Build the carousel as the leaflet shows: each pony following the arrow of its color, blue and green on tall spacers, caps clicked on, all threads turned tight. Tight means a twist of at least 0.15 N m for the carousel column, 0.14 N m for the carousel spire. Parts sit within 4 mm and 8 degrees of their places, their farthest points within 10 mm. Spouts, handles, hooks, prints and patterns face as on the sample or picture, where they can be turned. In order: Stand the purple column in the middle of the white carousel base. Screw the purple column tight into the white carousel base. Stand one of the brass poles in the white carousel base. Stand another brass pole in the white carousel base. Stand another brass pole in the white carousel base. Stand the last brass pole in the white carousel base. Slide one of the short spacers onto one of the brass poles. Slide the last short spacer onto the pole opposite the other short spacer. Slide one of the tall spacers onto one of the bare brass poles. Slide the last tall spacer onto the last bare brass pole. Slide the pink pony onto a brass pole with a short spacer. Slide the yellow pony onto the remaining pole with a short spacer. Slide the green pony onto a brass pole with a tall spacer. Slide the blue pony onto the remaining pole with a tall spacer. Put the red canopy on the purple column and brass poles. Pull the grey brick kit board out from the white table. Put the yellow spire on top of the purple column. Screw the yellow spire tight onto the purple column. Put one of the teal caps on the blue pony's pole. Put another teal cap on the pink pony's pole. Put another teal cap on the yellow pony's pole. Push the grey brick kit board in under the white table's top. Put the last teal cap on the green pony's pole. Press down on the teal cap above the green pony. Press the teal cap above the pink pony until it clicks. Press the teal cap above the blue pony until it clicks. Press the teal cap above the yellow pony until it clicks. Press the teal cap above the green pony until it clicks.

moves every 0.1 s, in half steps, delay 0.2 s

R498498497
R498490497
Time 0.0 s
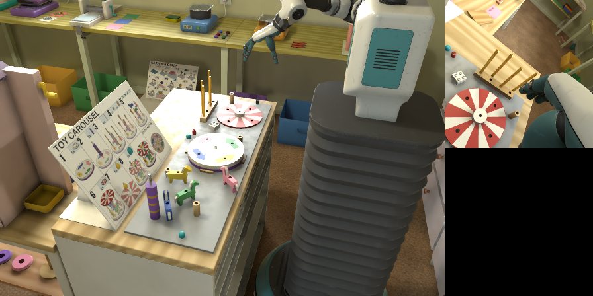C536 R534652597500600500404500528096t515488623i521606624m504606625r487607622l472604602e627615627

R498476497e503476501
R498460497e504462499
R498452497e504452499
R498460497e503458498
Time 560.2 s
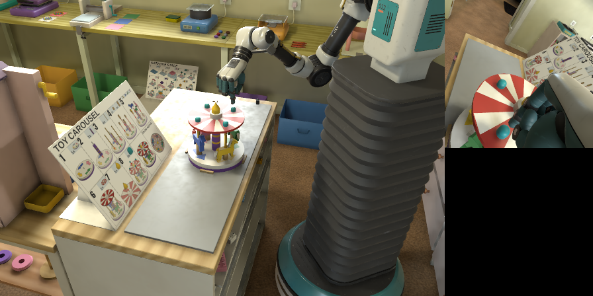C536 R507668543496598479441481421000t521544580i518548625m506543574r490540567l478538560e589662592

R502512499
R502512499
R502516499i499500500
R502522499
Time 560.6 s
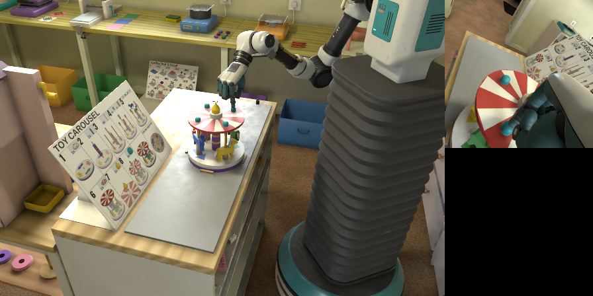C536 R507670543496598479441480422000t521544580i518548624m506543574r490540567l478538560e590662592

R502526499i499501500
R503530501
R504534502
R504534502
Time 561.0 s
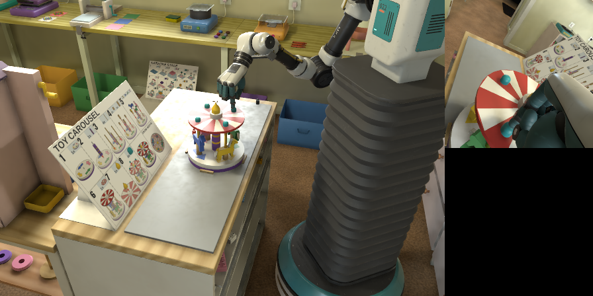C536 R507670542494597478442479422000t521544580i517546624m506543574r490540567l478538560e591662592

hold
Ri499503501
hold
hold
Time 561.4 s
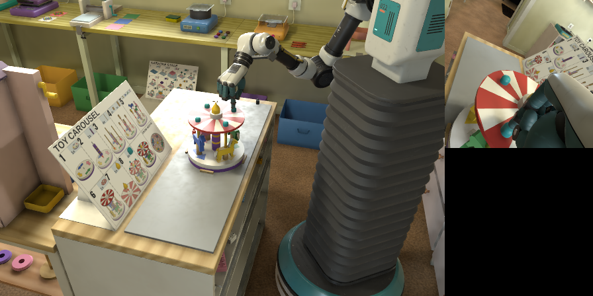C536 R507670542494597478442478422000t521544580i518546624m506543574r490540567l478538560e591662592

Ri499504501
hold
hold
hold
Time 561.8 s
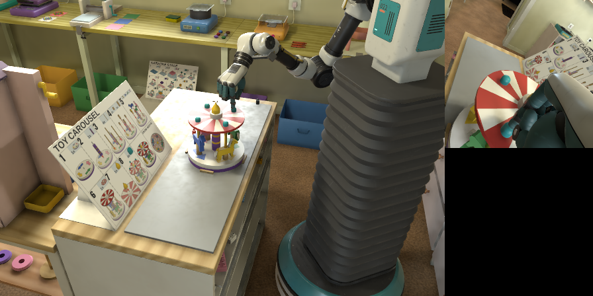C536 R507670542494597478442478422000t521544580i517546624m506543574r490540567l478538560e591662592

Ri499505502
hold
Ri499506502
hold
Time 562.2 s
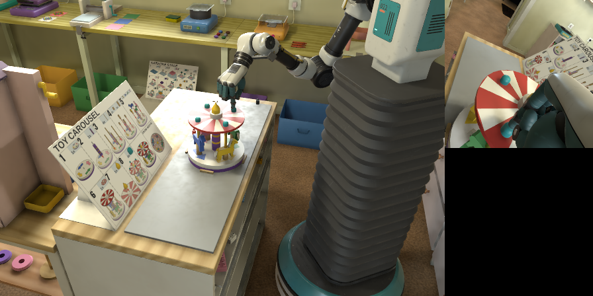C536 R507670542494597478442478422000t521544580i517547624m506543574r490540567l478538560e590662592

Ri499503501
R504522502i499503501
R504500502
R500478500
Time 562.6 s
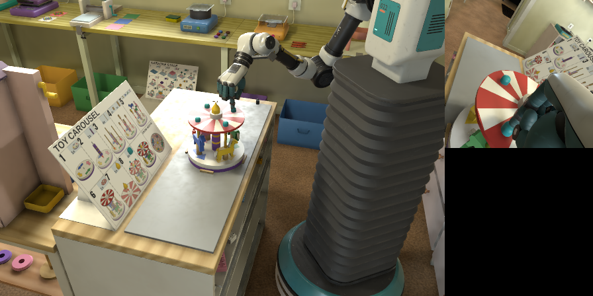C536 R507670542494597478442478422000t521544580i517548625m506543574r490540567l478538560e590662593

R499460498
R501458497i500499500
Ri500497499
R503490498
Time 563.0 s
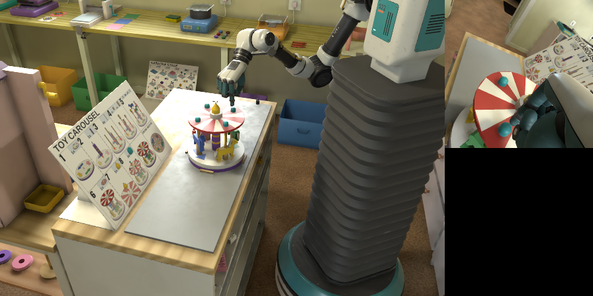C536 R507665543496598479441481421000t521544580i517551626m506543574r490540567l478538560e587661593

Ri500498499
hold
R496494508
R486488526i500499500
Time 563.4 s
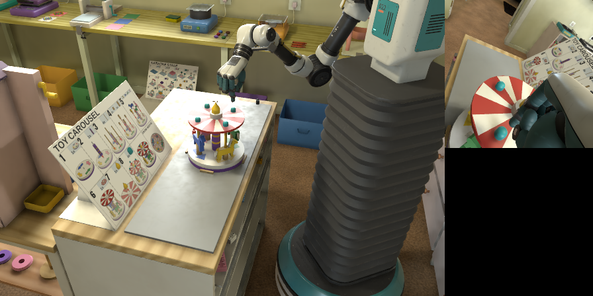C536 R507664543496598479441481421000t521544580i517548624m506543574r490540567l478538560e587661593

R475478548i500498500
R463472571i500499500
R457468579i500501500
R456466582
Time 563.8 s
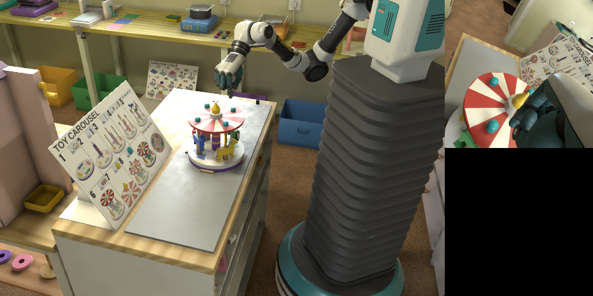C536 R503661550496598479441481421000t521544580i517547624m506543574r490540567l478538560e582655608

R464468568
R473474549
R484484530i500502501
R493492512
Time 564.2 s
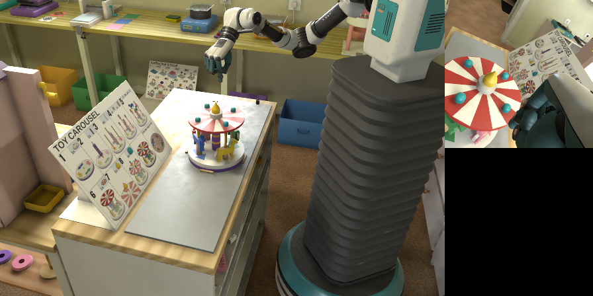C536 R494655566496598479441481421000t521544580i518546624m506543574r490540567l478538560e576641626

hold
hold
R502498499
Rt500500502i499503501m500500501
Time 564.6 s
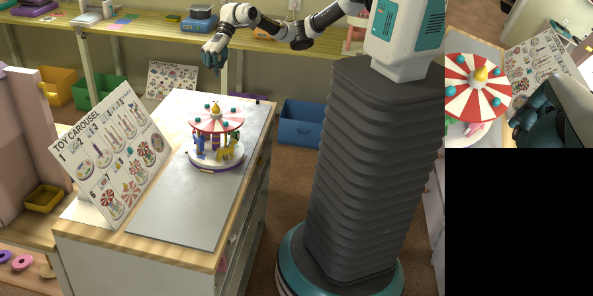C536 R493654569496598479441481421000t521544580i518548625m506543574r490540567l478538560e576640628

Rt499498518i498517504m499501512r500499504l500500501
Rt497481538i500534504m498512533r499501524l501497514
Rt495458541i502544501m498541547r498527550l499511539
Rt495448524i504539497m499555538r498555550l494544546
Rt497462506i504527495m500545517r498564529l493565527
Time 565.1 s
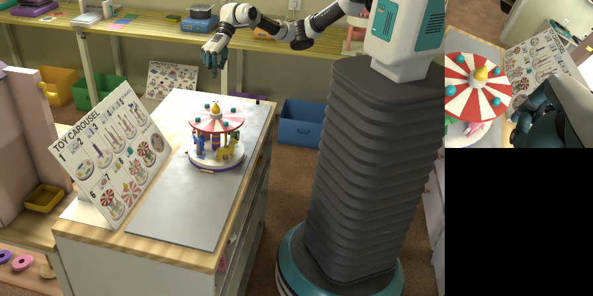C536 R493654569496598479441481421007t519536609i516570629m505548598r489538582l479536568e576640628

Rt499481498i503514496m500525501r500536507l496554504
Rt500492498m500513499r500518498l499525495
Rt500496499r500507498l501507497
Rl500503498
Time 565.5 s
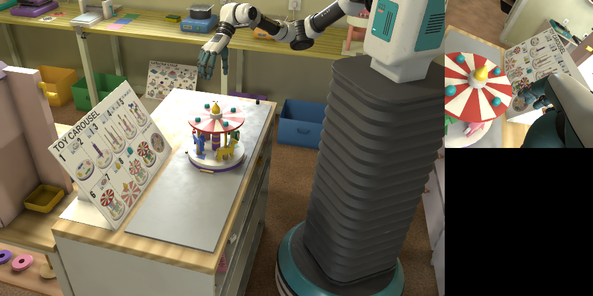C536 R493654569496598479441481421095t515490624i521600626m504601625r488600623l472599605e576640628

Rr500503499
Rl499504498
hold
hold
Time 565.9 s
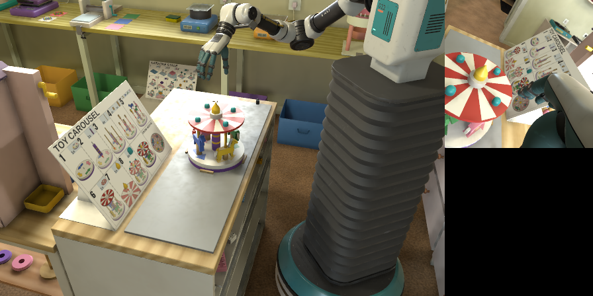C536 R493654569496598479441481421096t515487623i521601626m504607625r488607621l473601604e576640628

hold
hold
hold
hold
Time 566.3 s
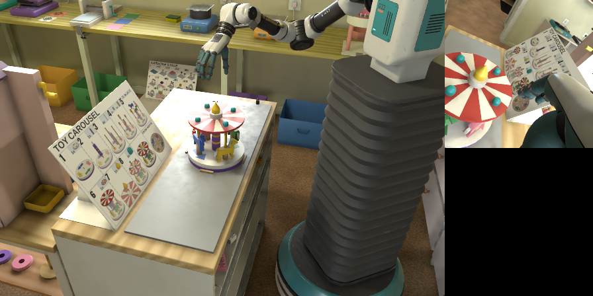C536 R493654569496598479441481421096t515487623i521601626m504607625r488607621l472605602e576640628

hold
hold
hold
hold
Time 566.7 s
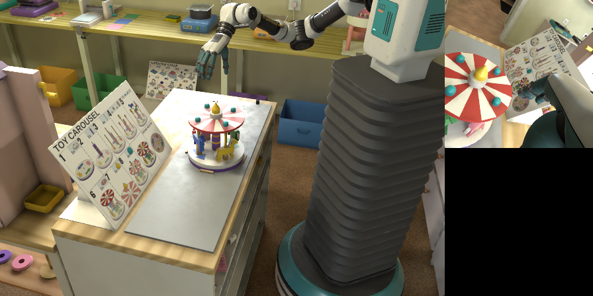C536 R493654569496598479441481421096t515487623i521601626m504607625r488607621l472605602e576640628

hold
hold
hold
hold
hold
hold
hold
hold
hold
hold
hold
hold
hold
hold
hold
hold
hold
hold
hold
hold
hold
hold
hold
hold
hold
hold
hold
hold
hold
hold
hold
hold
hold
hold
hold
hold
hold
hold
hold
hold
hold
hold
hold
hold
hold
hold
hold
hold
hold
hold
hold
hold
hold
hold
hold
hold
hold
hold
hold
hold
hold
hold
hold
hold
hold
hold
hold
hold
hold
hold
hold
hold
hold
hold
hold
hold
hold
hold
hold
Ri500503499
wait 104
done
